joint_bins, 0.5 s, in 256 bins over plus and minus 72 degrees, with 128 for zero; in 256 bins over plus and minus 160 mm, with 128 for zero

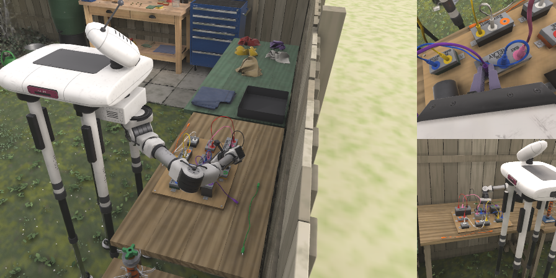R joints 36 85 -105 110 131 -82 81, 505 192 881, -74 19 -64, 25 97 0, 11. Torso joints 666. Base. Camera 868 -1113 1984, -21 79 -57, 96 29 4

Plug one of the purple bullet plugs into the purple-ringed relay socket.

128 128 128 128 128 128 128 59 129 128 128 128
